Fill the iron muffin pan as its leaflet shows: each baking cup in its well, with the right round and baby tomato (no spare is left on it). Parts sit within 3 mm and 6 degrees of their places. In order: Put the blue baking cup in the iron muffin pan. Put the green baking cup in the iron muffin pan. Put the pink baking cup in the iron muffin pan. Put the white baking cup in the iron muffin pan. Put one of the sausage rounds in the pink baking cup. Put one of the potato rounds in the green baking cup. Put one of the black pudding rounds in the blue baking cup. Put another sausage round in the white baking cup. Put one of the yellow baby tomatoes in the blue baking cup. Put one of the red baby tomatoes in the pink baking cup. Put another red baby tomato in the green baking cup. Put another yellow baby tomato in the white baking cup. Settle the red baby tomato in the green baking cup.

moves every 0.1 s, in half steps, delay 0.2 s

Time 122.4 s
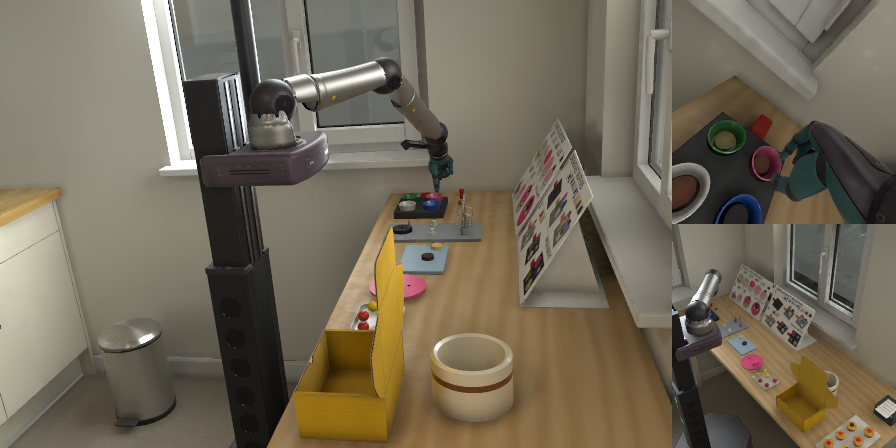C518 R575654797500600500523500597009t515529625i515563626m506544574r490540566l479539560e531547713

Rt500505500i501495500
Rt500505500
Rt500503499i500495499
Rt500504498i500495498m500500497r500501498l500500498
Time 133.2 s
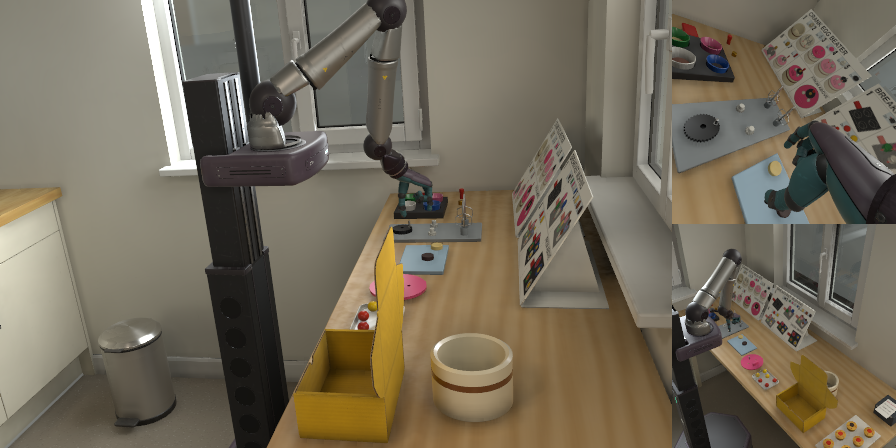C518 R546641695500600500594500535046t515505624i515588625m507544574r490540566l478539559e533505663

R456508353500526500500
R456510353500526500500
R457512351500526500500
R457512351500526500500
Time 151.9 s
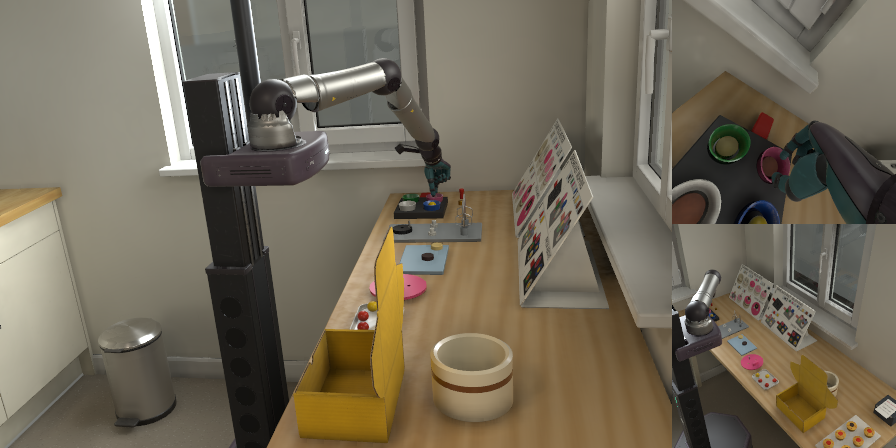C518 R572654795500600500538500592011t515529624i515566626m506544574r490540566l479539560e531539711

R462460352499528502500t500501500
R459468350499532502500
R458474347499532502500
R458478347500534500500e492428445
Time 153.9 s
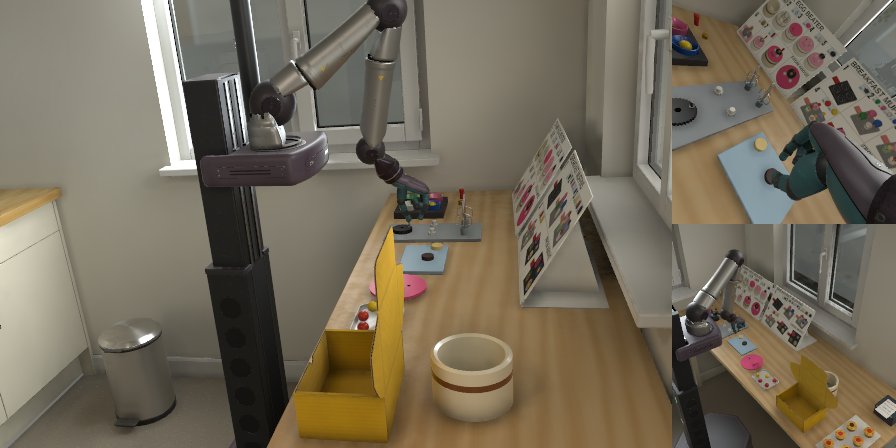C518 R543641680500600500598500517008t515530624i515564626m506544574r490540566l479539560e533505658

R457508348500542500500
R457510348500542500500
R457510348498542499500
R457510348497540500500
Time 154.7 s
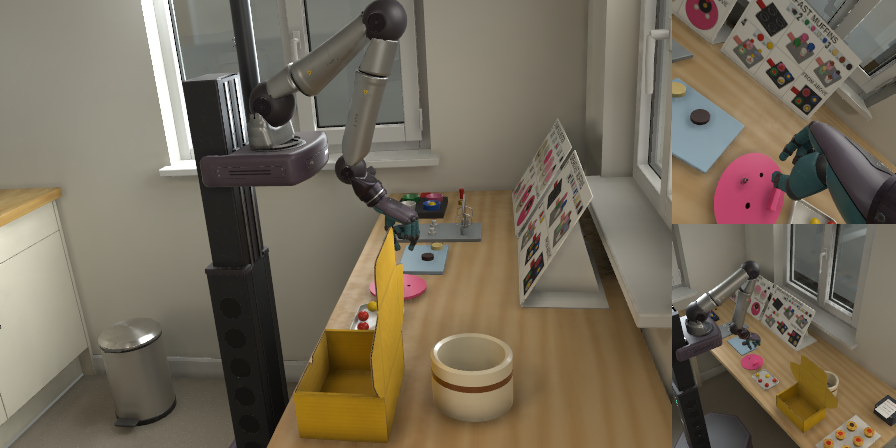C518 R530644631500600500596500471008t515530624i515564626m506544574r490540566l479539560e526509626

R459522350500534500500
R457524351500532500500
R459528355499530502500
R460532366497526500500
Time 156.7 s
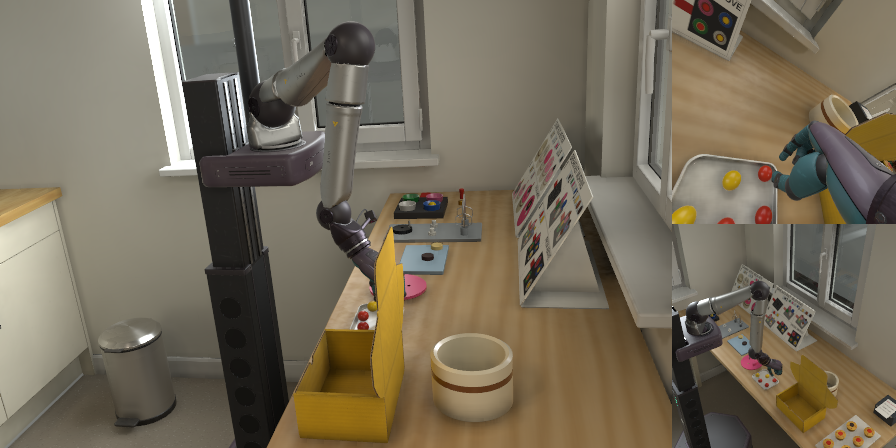C518 R517656583500600500581500442008t515530624i515564626m506544574r490540566l479539560e508518599

R495520503t500493500i500506500
R493542505
R493556505t500495500
R498554503
R498538503
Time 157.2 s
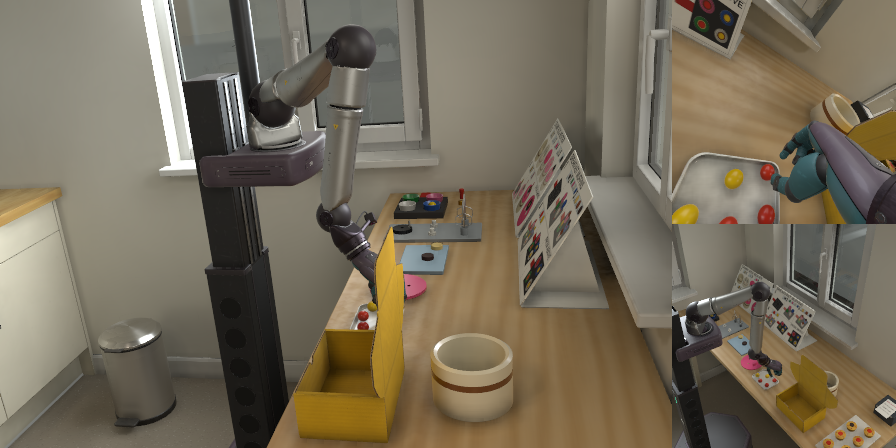C518 R517659583500600500581500442017t515524624i515569626m506544574r490540566l479539560e510523598

hold
R499508502
hold
hold
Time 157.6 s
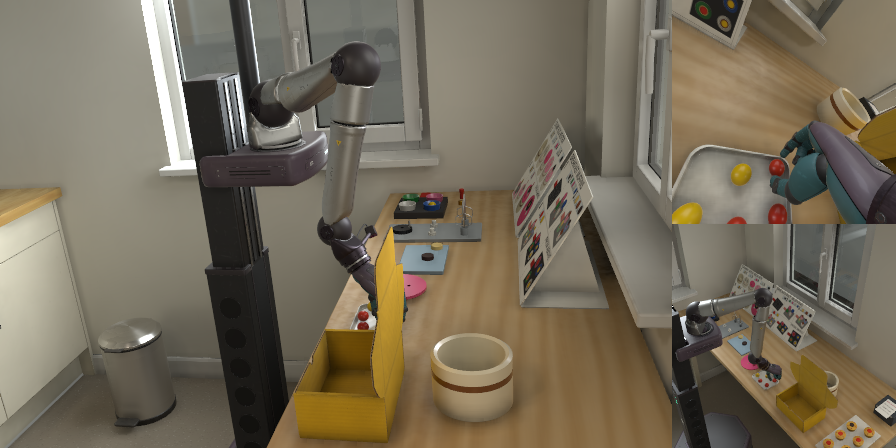C518 R516665583500600500581500442018t515524624i515569626m506544574r490540566l479539560e510528596

R499500502
Rt500506500i500493500
Rt500512500i501488500
Rt500512500i500493500
Rt500499500i500494499
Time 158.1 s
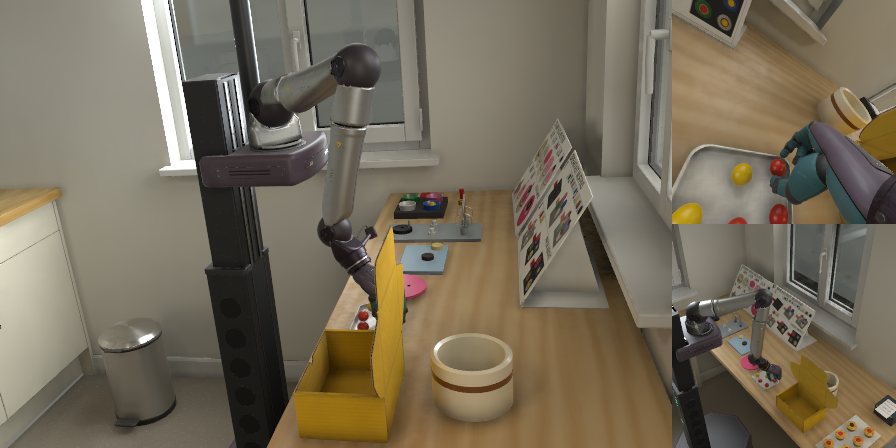C518 R517666583500600500581500442010t515529624i515564626m506544574r490540566l479539560e511528596

Rt501502498i501493497m500500499r500500499l500500499
Rm500500497r500500497l500500497
Rt501508499i501494499
Rm500500497r500500497l501500497
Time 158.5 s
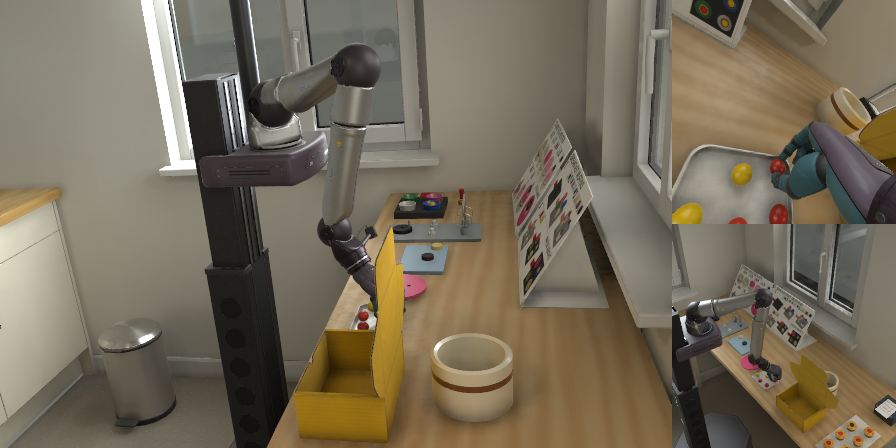C518 R517666583500600500581500442009t515528624i516561625m506544574r490540566l479539559e511528596

Rt500506499m500500497l501501498
hold
Rt500506498m500500498r499501498l500501499
hold
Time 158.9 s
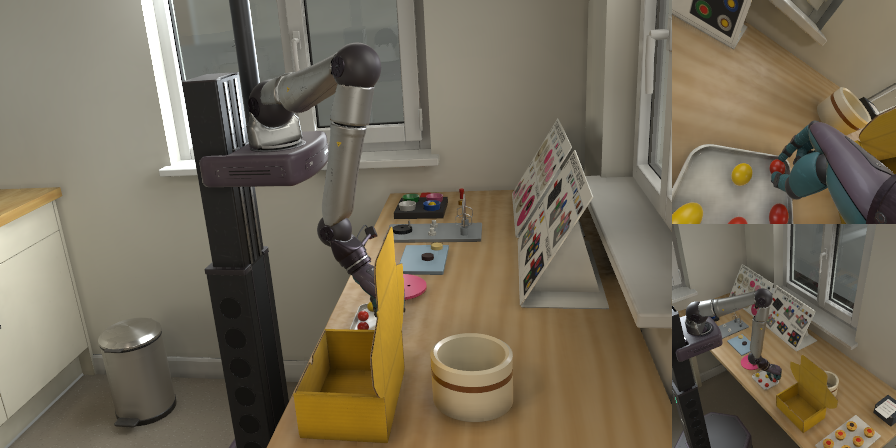C518 R516665583500600500581500442008t515530625i516561626m506544570r490540562l479540556e511528596

hold
hold
R499498502
R499496502
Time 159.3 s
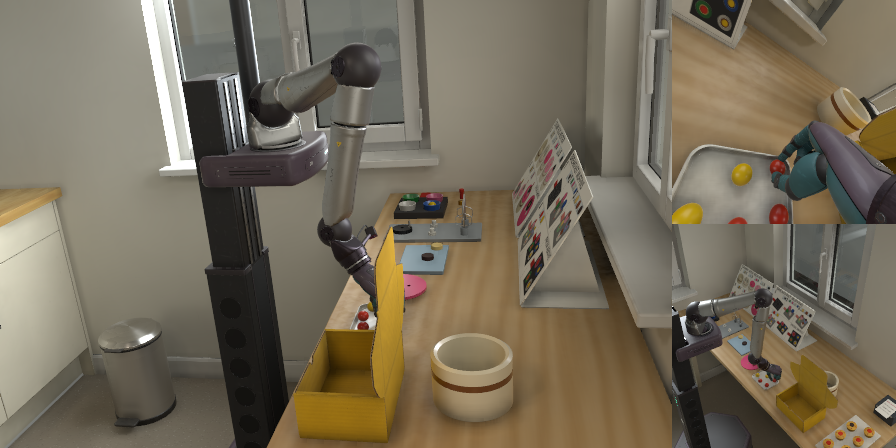C518 R517665583500600500581500442008t515530624i516561626m506544568r490541561l479540555e511528596

hold
R499494502
R497494500
R497490500
R497488500
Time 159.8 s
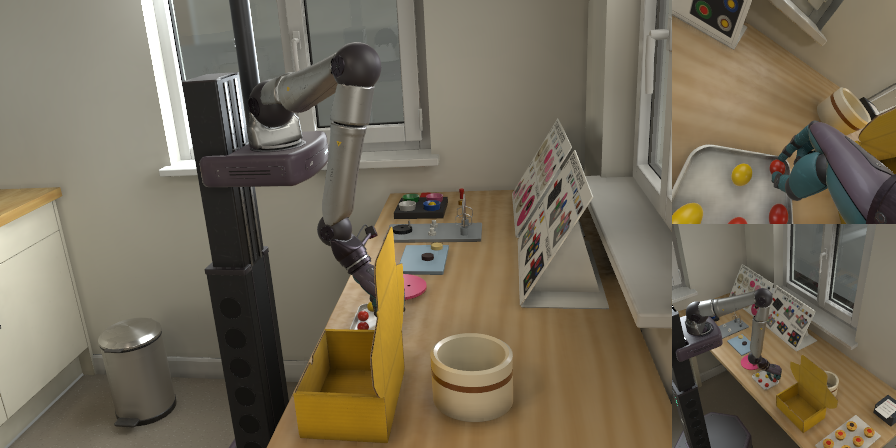C518 R517665583500600500581500442008t515530624i516561626m506544568r490541561l479540555e510528597

R499488502
hold
hold
hold
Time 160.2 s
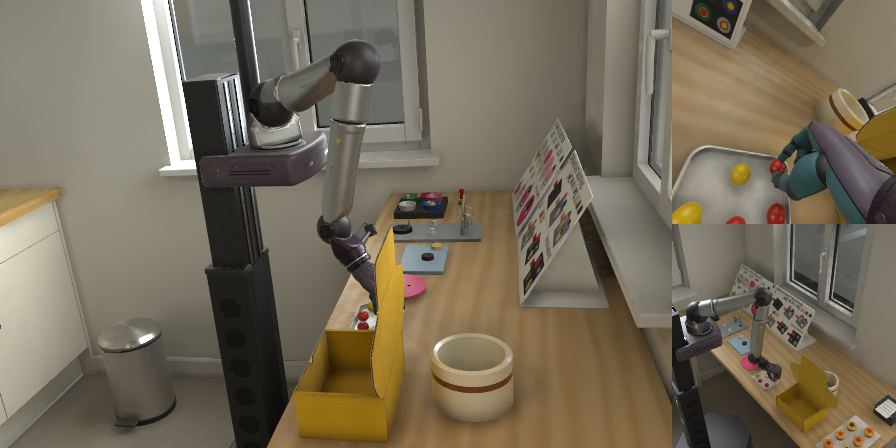C518 R516664583500600500581500442008t515530624i516561626m506544568r490541561l479540555e510526597

hold
R499482502
R499466507
R504448527500496500500
R513438554500492500500
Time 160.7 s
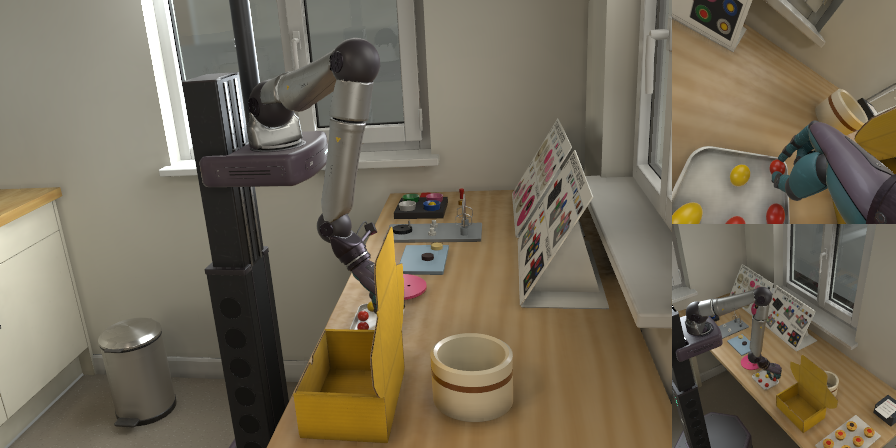C518 R517662583500600500581500442008t515530624i516561626m506544568r490541561l479540555e510524597

R520436587500486500500
R529440615500482500500
R532448633500478500500
R535456643500474500500
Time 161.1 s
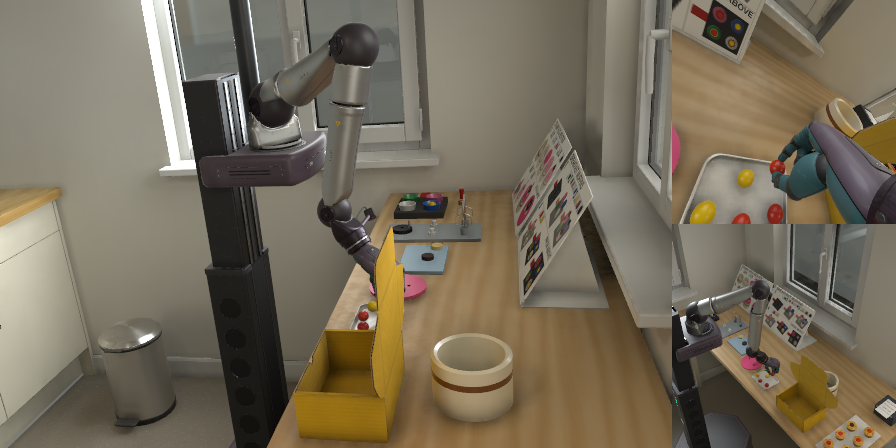C518 R519653592500600500584500445008t515530624i516561626m506544568r490541561l479540555e512515604

R535462648500472500500
R534468650500472500500
R536474651500470500500
R536478651500470500500
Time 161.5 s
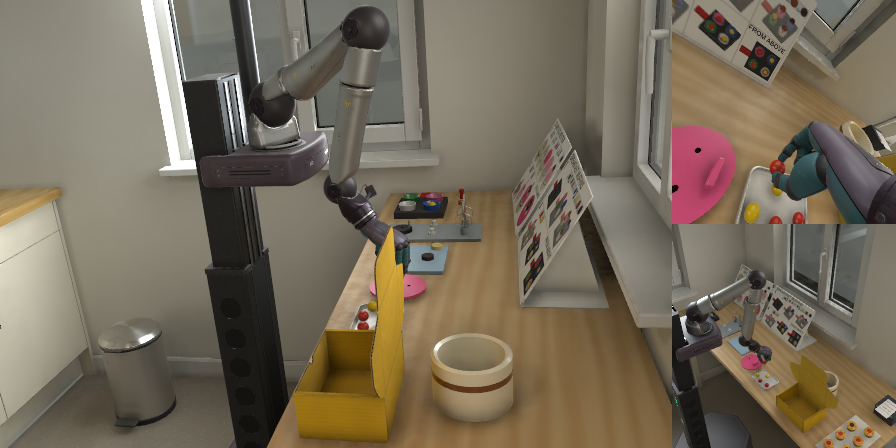C518 R525646613500600500590500457008t515530624i516561626m506544568r490541561l479540555e520510617

R536480651500468500500
R536482651500468500500
R534484650501466498500
R534486650501464498500t502505499
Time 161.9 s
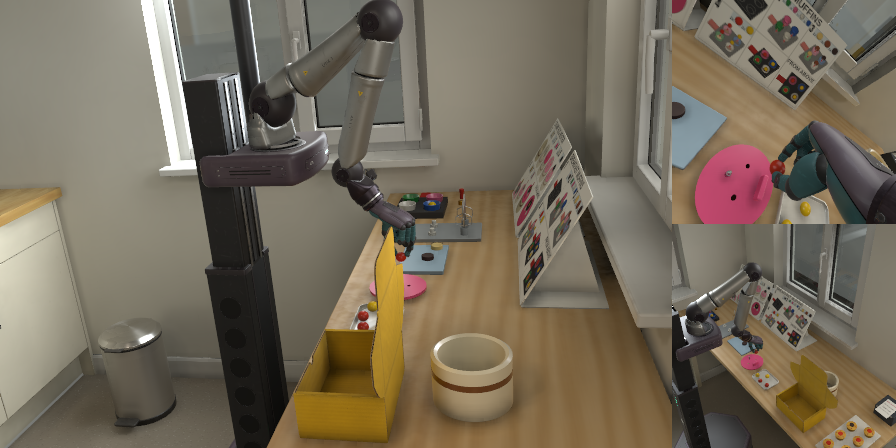C518 R531643637500600500596500472008t515530624i516561626m506544568r490541561l479540555e528508633

R534488650503464500500
R536490651502464501500
R537492652500464500500
R536492654500464500500
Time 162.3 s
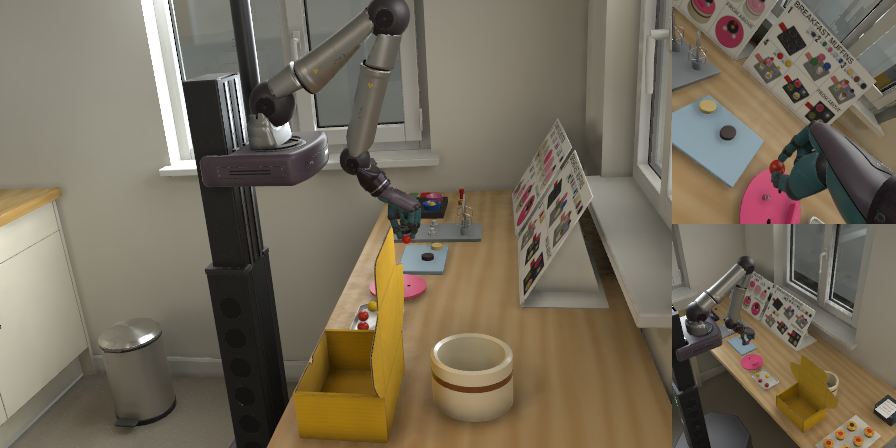C518 R537641660500600500600500491008t516530624i516561626m506544568r490541561l479540555e532505650

R535494653501462498500
R535494653501462498500t499506499
R534496650500462500500
R536496651500464500500
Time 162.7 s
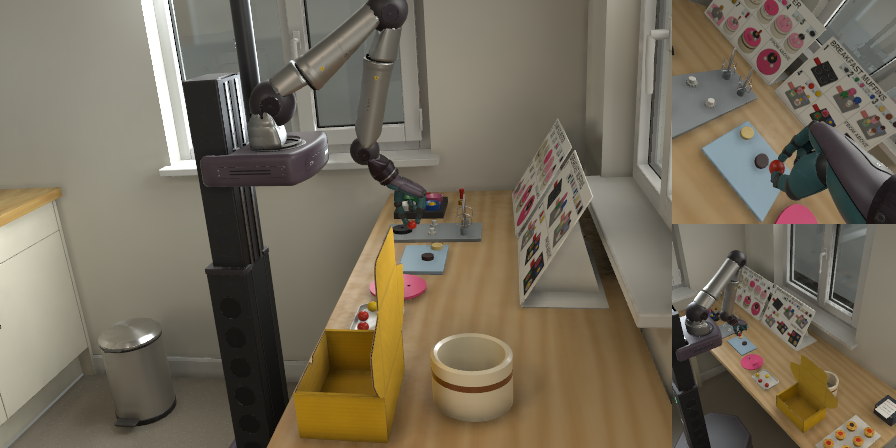C518 R544640687500600500599500513008t516530624i516561626m506544568r490541561l479540555e532503666

R536498651502464501500
R536500651503464500500
R536500651501464498500
R536502651501464498500
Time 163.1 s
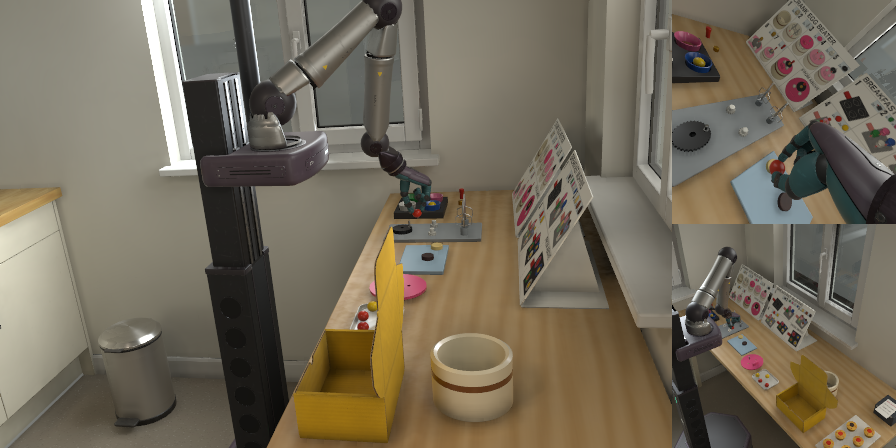C518 R549640707500600500595500530008t515530625i516561626m506544568r490541561l479540555e530503680

R536502651500464500500
R536504651500464500500
R536506651501466498500
R537508649501468498500
